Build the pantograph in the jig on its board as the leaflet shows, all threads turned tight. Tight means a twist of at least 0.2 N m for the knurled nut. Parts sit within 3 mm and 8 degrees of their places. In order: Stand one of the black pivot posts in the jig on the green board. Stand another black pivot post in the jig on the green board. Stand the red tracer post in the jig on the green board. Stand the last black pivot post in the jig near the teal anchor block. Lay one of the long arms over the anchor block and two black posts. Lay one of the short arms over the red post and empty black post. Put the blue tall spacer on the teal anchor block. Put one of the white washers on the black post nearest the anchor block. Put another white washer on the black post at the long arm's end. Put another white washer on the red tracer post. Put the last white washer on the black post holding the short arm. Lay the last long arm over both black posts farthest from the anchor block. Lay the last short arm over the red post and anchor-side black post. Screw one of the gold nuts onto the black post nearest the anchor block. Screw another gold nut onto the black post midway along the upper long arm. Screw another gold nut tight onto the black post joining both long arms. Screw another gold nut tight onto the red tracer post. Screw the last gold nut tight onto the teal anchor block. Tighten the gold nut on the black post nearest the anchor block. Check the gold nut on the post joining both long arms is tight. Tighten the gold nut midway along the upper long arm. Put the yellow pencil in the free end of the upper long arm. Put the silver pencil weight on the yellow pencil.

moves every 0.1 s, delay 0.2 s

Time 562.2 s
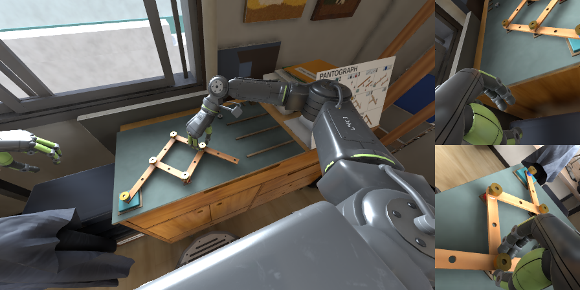C551 R487611339501600500423500437022t515526624i524562626m506563626r490540566l479539559e572556331 L375591306500600500424500435033t515477624i523429626m506430625r490460566l479461559e369547220 E479551

Rt504535486i497484494m499484492
R501499500m499484492r500500497
Ri497483494m499482492r500500497l501501498
R501499500500504500500l501501498
R501499500501521500500r500500497l501501498
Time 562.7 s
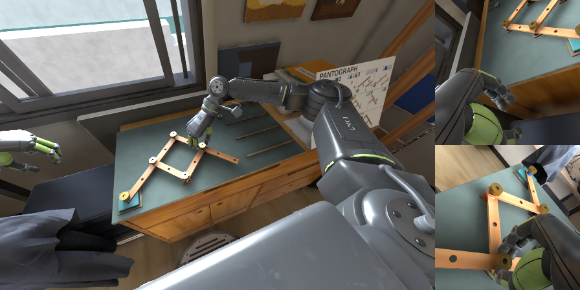C551 R487611339501600500423500437017t515530624i523561625m506562625r490540563l479539556e572556331 L375591306500600500424500435033t515477624i523429626m506430625r490460566l479461559e369547220 E479551

R501499501501539500500i498483493m501484492r500500497l500500498e526490492
R500499501501543501500e524484492
R500499502501539501500r500501497l500500498
R500499503500536501500t512532486i496486494m501483492
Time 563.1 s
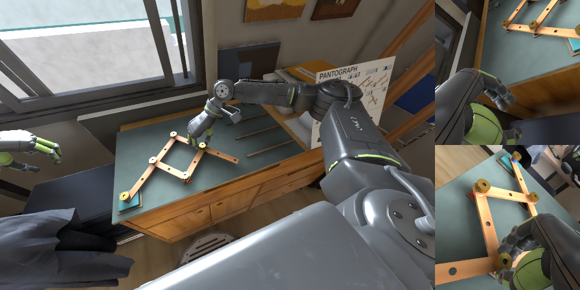C551 R487611339502600500407501462016t511530623i524560625m504561625r490540560l479541554e578554329 L375591306500600500424500435033t515477624i523429626m506430625r490460566l479461559e369547220 E479551

R500498503500527501500
R501498503501502501500t518532487m499482491r500501499l500501499e501495499
R502499500501483500500e495501502
R501498500501486500500t518533486i497485494r500501499
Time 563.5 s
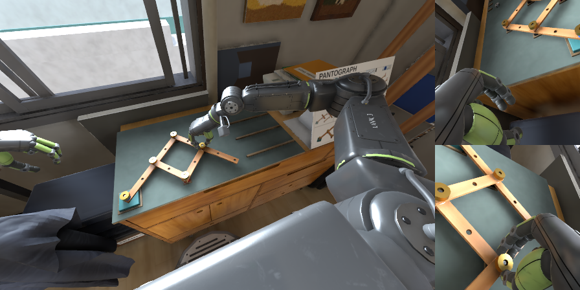C551 R486611339500600499401500511014t505531623i524559624m508562625r490541557l479541552e584549327 L375591307500600500424500435033t515477624i523429626m506430625r490460566l479461559e369547221 E479551

hold
Rt515533485i496483493m501486493r499501499
R501499498
Rt510522492i497488495m501491496r500501500
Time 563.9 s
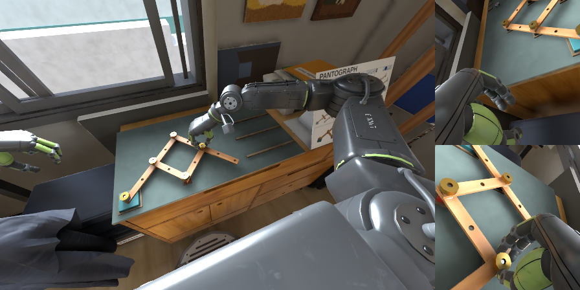C551 R486611339500600500400500495015t511530623i525560625m504559624r490542556l478541551e583550327 L375592306500600500424500435033t515477624i523429626m506430625r490460566l479461559e369547220 E479551

Rt502506499i500497499m499498499r501500500
Rt499499500i501501500m498501500
Rt499497500i501503500m499503500
Rt501494500i501506500m499506500r500499501l500500501
Rt504493500i500509500m500510500r500497503l500499504
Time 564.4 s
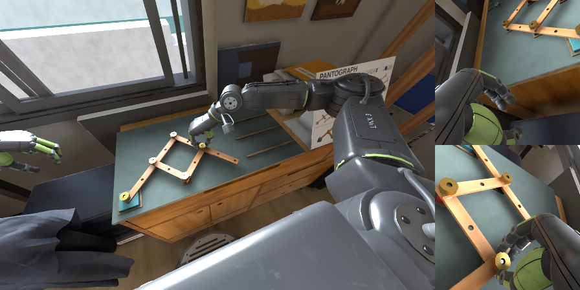C551 R486611339500600500400500495018t510529624i525562625m505560625r491542556l478542551e583550327 L375591306500600500424500435033t515477624i523429626m506430625r490460566l479461559e369547220 E479551

Rt504495500i499506500m501508500r499498506l500499503
Rt503499500i498503500l501498505
Rr500500504l500500503
Rm501500501r500500502l500500503
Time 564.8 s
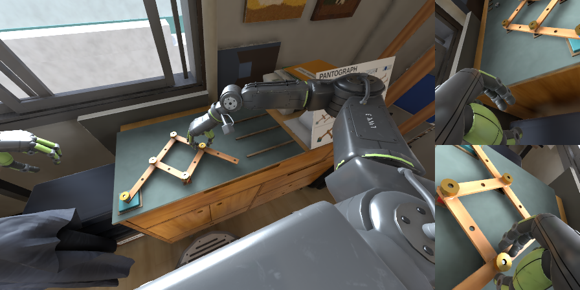C551 R486611339500600500400500495033t513522624i525570625m505569625r491540559l478541554e583550327 L375591306500600500424500435033t515477624i523429626m506430625r490460566l479461559e369547220 E479551

Rt501501501r500500502l500500502
Rr500500502
Rr500500502
R502496500t500502500m500499500r500500502l501499501
R503486501500501500500t501508498i500496499m500495498r500501500
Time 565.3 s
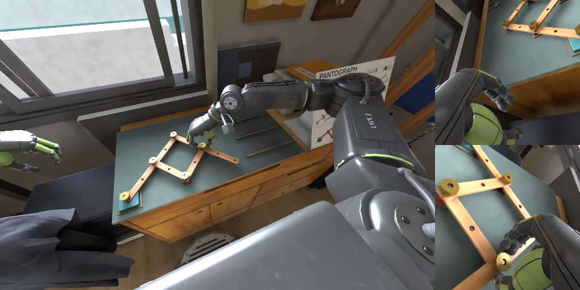C551 R486611339500600500400500495033t515523624i524571625m506571626r490540564l478540558e583550327 L375591306500600500424500435033t515477624i523429626m506430625r490460566l479461559e369547220 E479551

R507479507500503500500t500502499i500500501m500499499r500500501
R517481521499509500500t501508499i500497500m500496499r500500499l500500499
R528486534499515500500t501512497i499495499m500495499r500500497l500500497
R533489540500518500500t500497501i500499500m500501501r500500499l500500499e518495490
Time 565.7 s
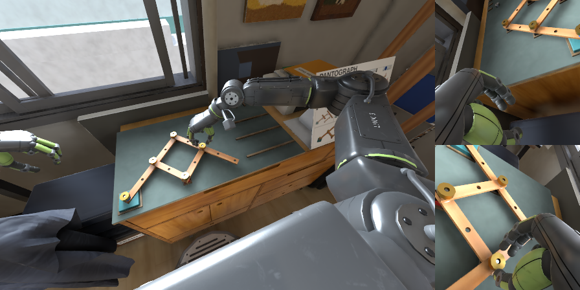C551 R488606341500600500400500497025t515528623i524568625m506567624r490540565l479539559e584548326 L375592306500600500424500435033t515477624i523429626m506430625r490460566l479461559e369547220 E479551

R533489542501518500500m500503501r500500502l500500502e517494490
R533490542500518500500r500500502l500500502e513496492
R533491542500518500500e509497494
R534492542500519500500e509498494
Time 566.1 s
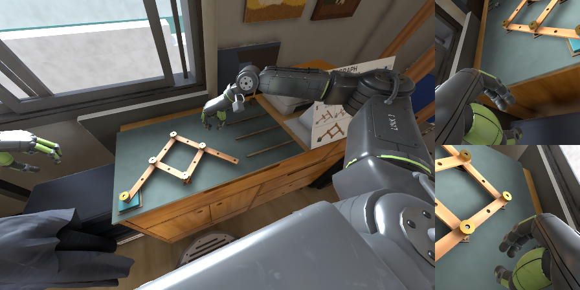C551 R500601357500600500402500522023t516529624i524567625m506567625r490540565l479539558e592546322 L375591306500600500424500435033t515477624i523429626m506430625r490460566l479461559e369547220 E479551

R534493541501519500500e506499496
R534492542501519500500e503498498
R533494542500518499500e498498501
R532494542500518499500e495498503
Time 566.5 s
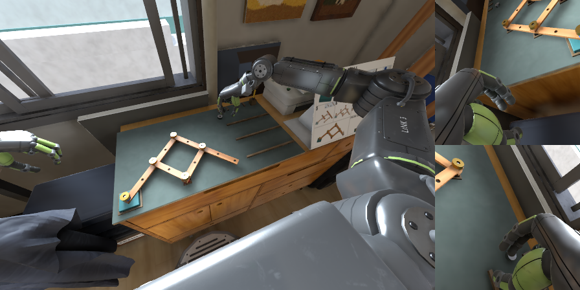C551 R515598376500600499413500548028t515525624i524568626m506568625r490540566l479539559e596545319 L375592306500600500424500435033t515477624i523429626m506430625r490460566l479461559e369547220 E479551

R532495542501518500500e494497503
R533496542501519500500
R534496541501519499500
R533496541501518499500
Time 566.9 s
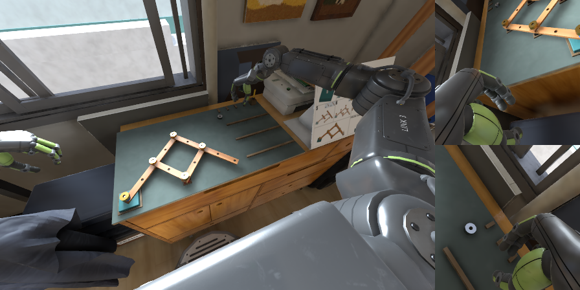C551 R529596395500600499429501571028t515525624i524568626m506568625r490540566l479539559e594544320 L375591306500600500424500435033t515477624i523429626m506430625r490460566l479461559e369547220 E479551

R532500541500518500500
R529509537500516500500
R523516530501513500500
R514521518501508499500
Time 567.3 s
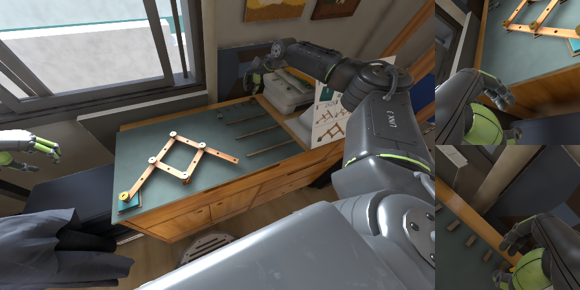C551 R544595413500600499452501588028t515525624i524568626m506568625r490540566l479539559e587544324 L375591306500600500424500435033t515477624i523429626m506430625r490460566l479461559e369547220 E479551

R506520506501503499500
R501511501
R500502499
hold
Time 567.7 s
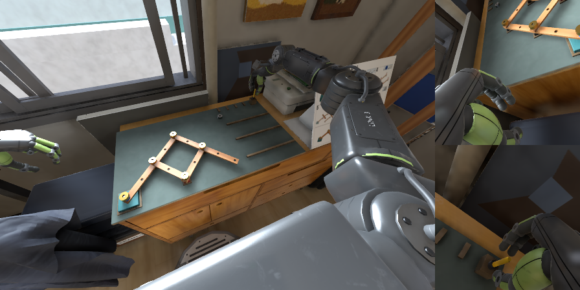C551 R551603422500600499464501593028t515525624i524568626m506568625r490540566l479539559e581549327 L375591306500600500424500435033t515477624i523429626m506430625r490460566l479461559e369547219 E479551

hold
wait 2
R499499498
hold
hold
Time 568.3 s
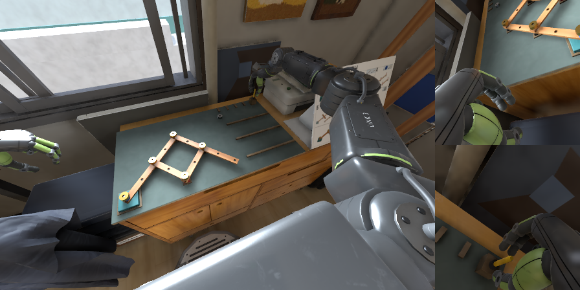C551 R551604422501600500464501593028t515525624i524568626m506568625r490540566l479539559e580550327 L375591306500600500424500435033t515477624i523429626m506430625r490460566l479461559e369547220 E479551

R500505499
R501512500
R501515500e496505501
R500512499
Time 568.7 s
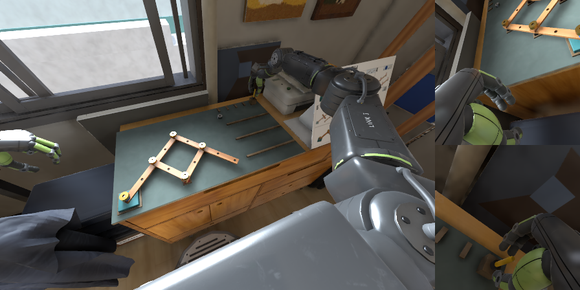C551 R551605422501600500464501593028t515525624i524568626m506568625r490540566l479539559e581550328 L375591306500600500424500435033t515477624i523429626m506430625r490460566l479461559e369547220 E479551

R500506499
hold
hold
hold
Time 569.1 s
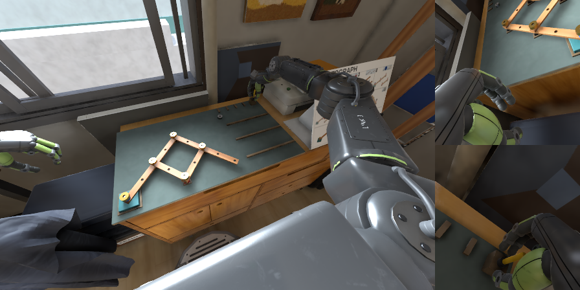C551 R551611422501600499464501593028t515525624i524568626m506568625r490540566l479539559e580552328 L375592306500600500424500435033t515477624i523429626m506430625r490460566l479461559e369547220 E479551

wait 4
Rt500506500i500495500m500495500
hold
Ri500494500
Rt500505500i500494500m500495500
Rt500504500i500494500m500495500
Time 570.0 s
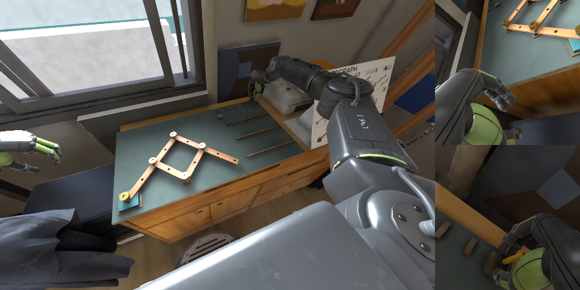C551 R551611422501600500464501593021t515529625i524565626m506565625r490540566l479539559e580552328 L375591306500600500424500435033t515477624i523429626m506430625r490460566l479461559e369547220 E479551

Rt500504500i500494500m500495500
Rt500505500i500494500m500495500
Rt499500500i500494500m500499500
Rt500502499i500497499
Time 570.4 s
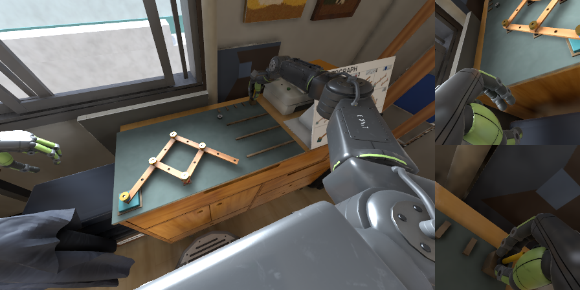C551 R551611422501600500464501593010t516534625i524558626m506560625r490540566l479539559e580552328 L375591306500600500424500435033t515477624i523429626m506430625r490460566l479461559e369547220 E479551

Rt500507498m500497499
R501499499t501511497i499498498m500495498r500500497l501500497
hold
Ri499496499r500500497
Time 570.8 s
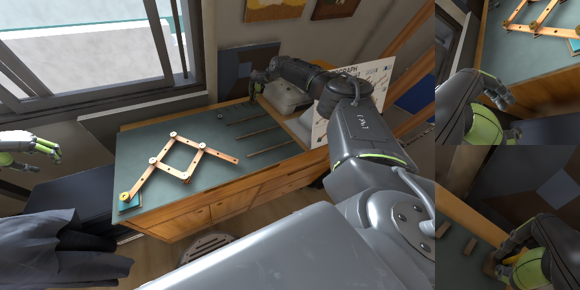C551 R551611422501600500464501593008t515534625i524554626m506559626r490540566l479539559e580552328 L375591306500600500424500435033t515477624i523429626m506430625r490460566l479461559e369547220 E479551

Rr500500497l500500498
Rm499494498r500500497l500500498
Rl500501498
Rr500500497l501501498
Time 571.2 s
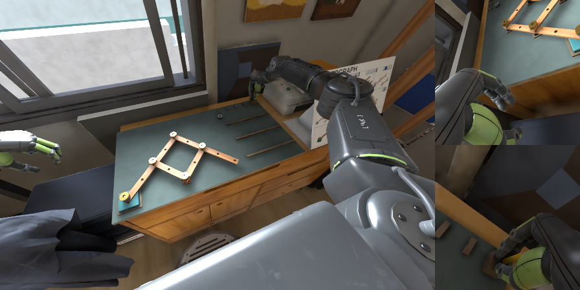C551 R551611422501600500464501593007t515535624i524555626m507559626r490540562l479539556e580552328 L375591306500600500424500435033t515477624i523429626m506430625r490460566l479461559e369547220 E479551

R501494499
R501486498m500495497r500501498l500501498
R500479498
R500477498
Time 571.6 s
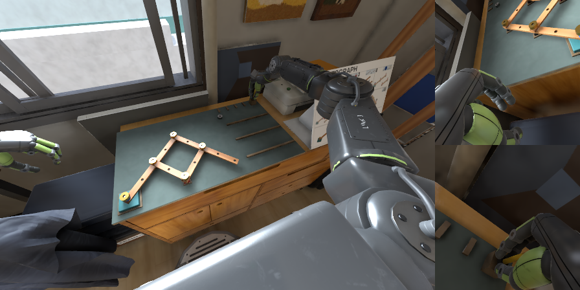C551 R551610422501600499464501593006t515535624i524554626m506559626r491540559l479540553e580552328 L375591306500600500424500435033t515477624i523429626m506430625r490460566l479461559e369547220 E479551

R497479491500498500500r499501499l500501499
R493485476500494500500
R489489463500489501500
R487491454500486501500r500502499e534493480
